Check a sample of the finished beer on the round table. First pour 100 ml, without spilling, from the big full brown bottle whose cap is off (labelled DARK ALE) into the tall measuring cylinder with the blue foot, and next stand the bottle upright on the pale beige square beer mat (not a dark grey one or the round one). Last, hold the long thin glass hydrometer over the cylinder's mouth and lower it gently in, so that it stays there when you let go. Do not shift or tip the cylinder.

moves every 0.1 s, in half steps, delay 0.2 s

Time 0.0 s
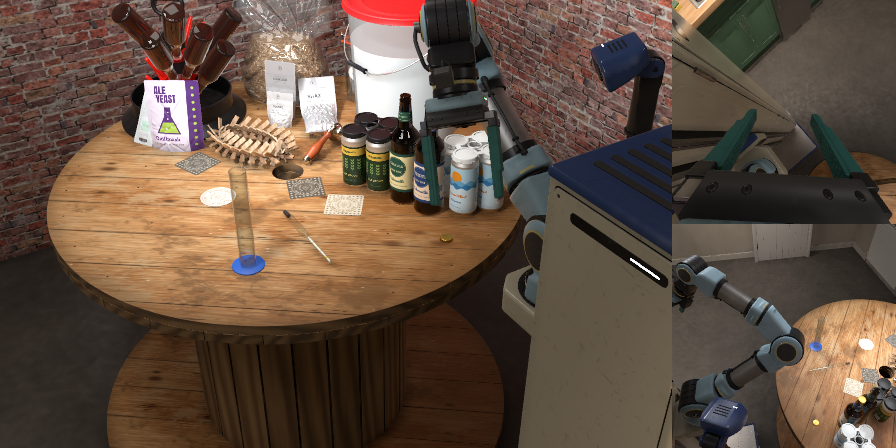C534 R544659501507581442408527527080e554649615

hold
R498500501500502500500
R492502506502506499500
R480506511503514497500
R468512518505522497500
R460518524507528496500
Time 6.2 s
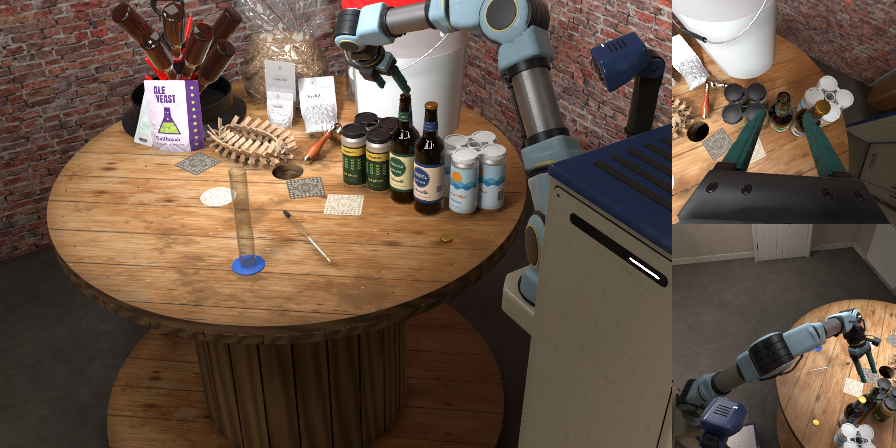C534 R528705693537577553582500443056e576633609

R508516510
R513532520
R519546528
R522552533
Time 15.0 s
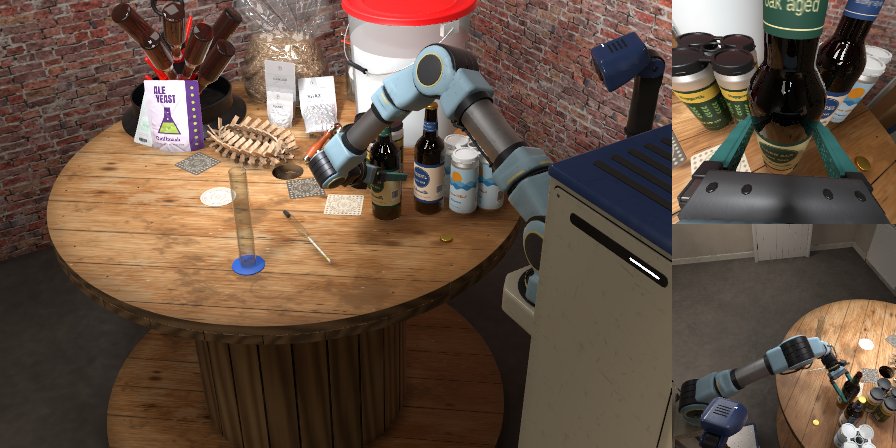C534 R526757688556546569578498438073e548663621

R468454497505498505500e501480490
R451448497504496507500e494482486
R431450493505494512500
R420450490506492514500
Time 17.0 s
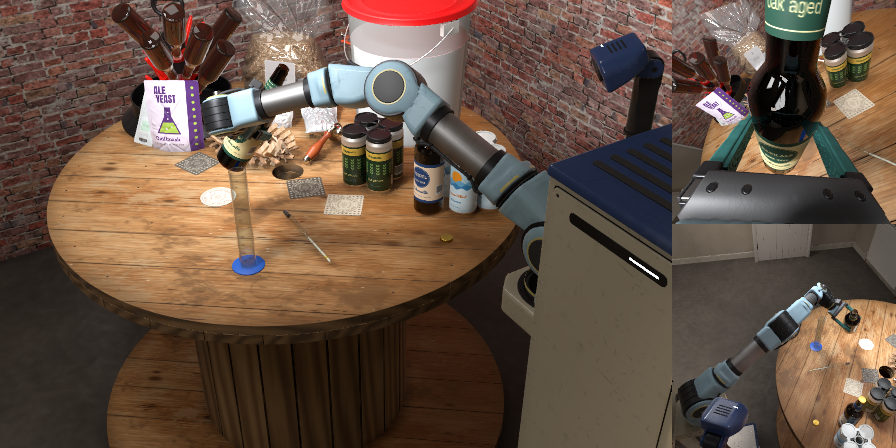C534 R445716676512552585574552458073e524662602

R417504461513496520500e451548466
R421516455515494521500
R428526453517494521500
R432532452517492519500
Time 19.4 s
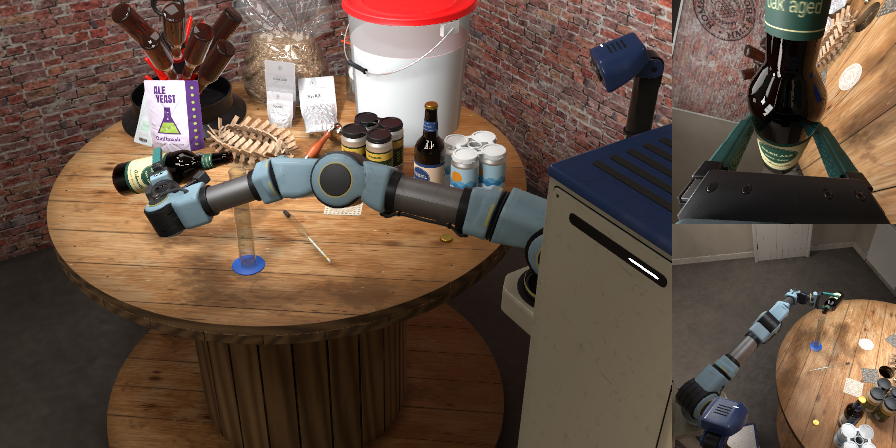C534 R400727651478513597527596493073e499693577

R500478500503500513500
R500480500503500511500
R502480499504500509500
R502482499502500507500
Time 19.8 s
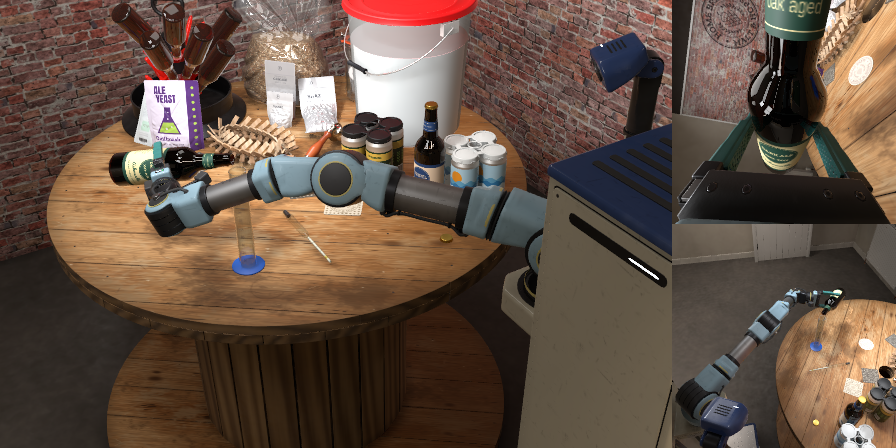C534 R399724651477508597517599496073e499693577

R502482501502500507500
R502486501
R502490499503500505500
R502490499
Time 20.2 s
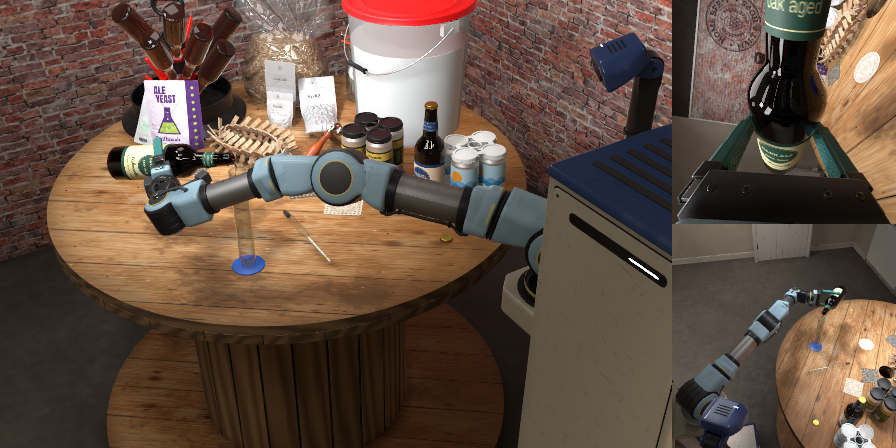C534 R399722651477506597513599497073e499692577

R502490499
hold
R502490499501500504500
hold
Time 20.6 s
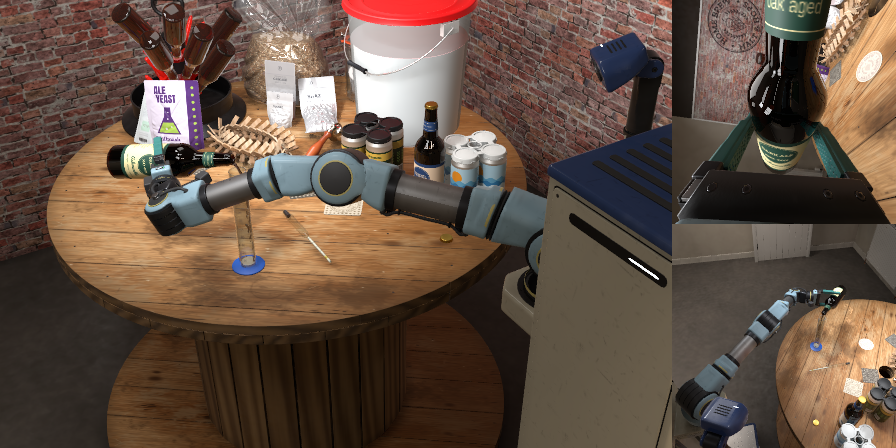C534 R399721651477505597512599497073e499692577

hold
hold
R502490501
hold
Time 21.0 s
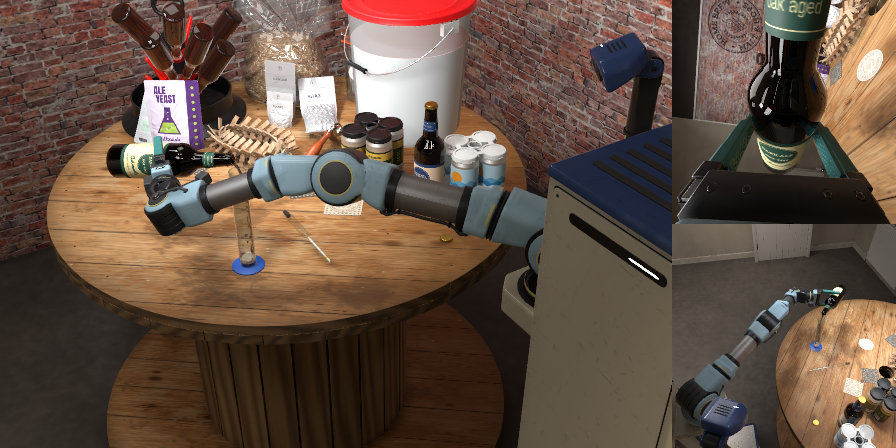C534 R399721651477505597511599497073e499692577

R502492499
hold
hold
hold
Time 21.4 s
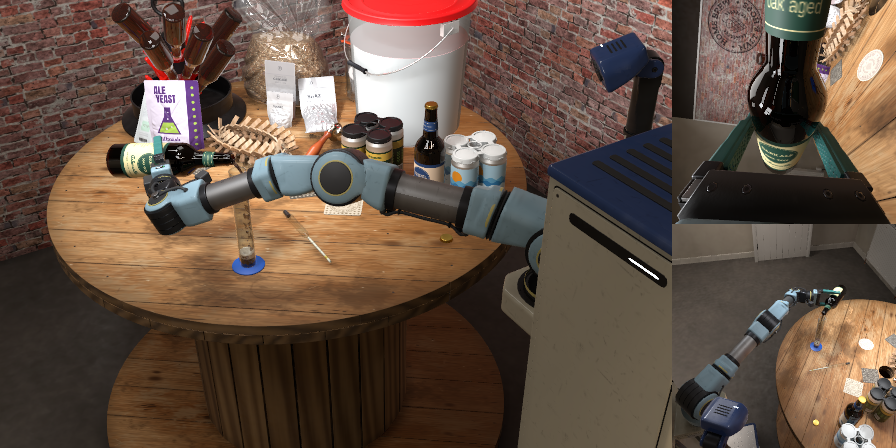C534 R399721651477505597511599497073e499692577

hold
R504490499
hold
hold
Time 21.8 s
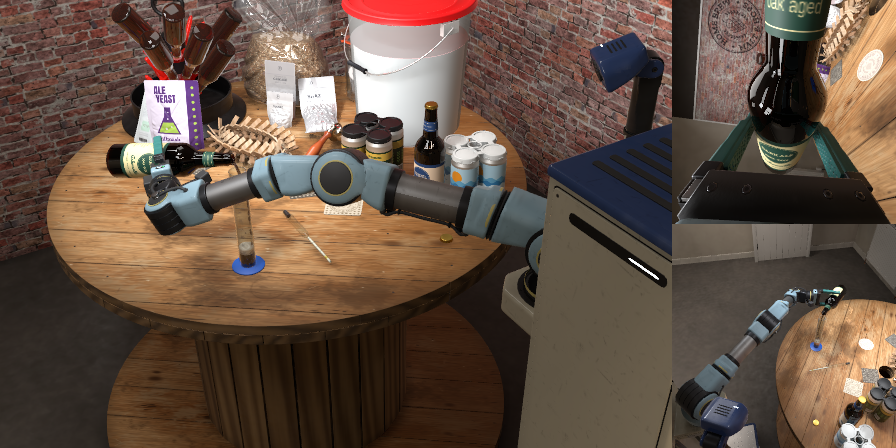C534 R399721651477505597511599497073e499692577

hold
hold
hold
hold
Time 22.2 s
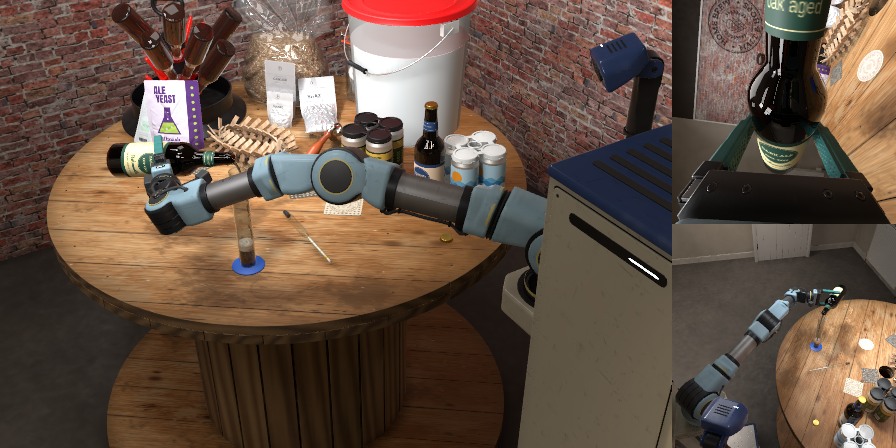C534 R399721651477505597511599497073e499691577

hold
hold
hold
hold
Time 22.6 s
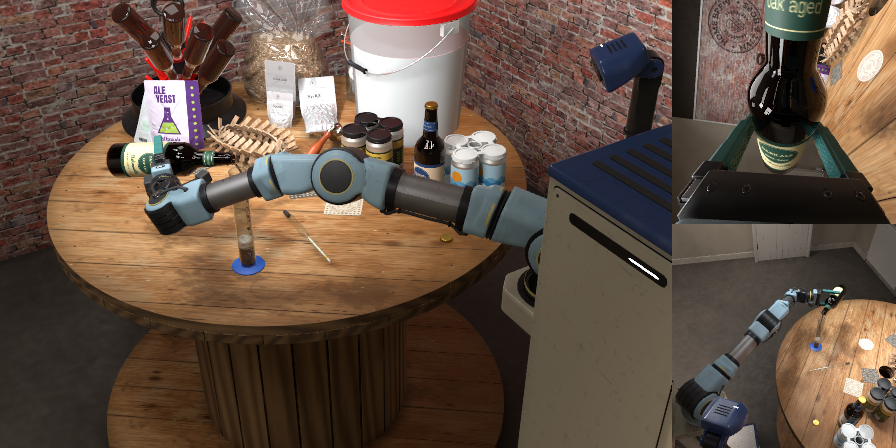C534 R399721651477505597511599497073e499691577

hold
hold
hold
R502490499501500502500
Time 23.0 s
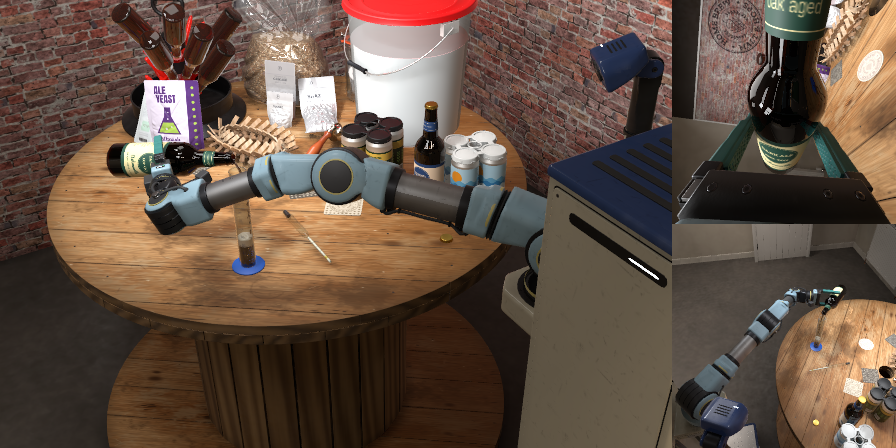C534 R399721651477505597511599497073e499691577

hold
hold
hold
R502492499501500502500
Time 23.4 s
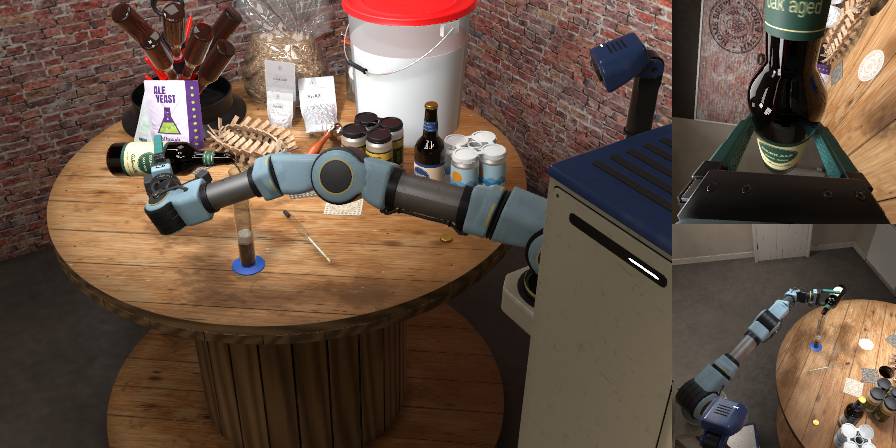C534 R399720651477505597510599498073e499691577

hold
hold
hold
hold
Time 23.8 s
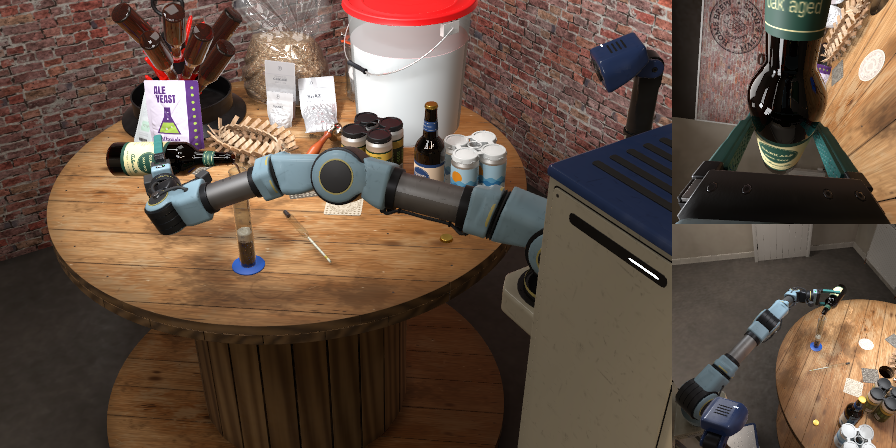C534 R399720651477504597510599498073e499691577

hold
R502492501
hold
hold
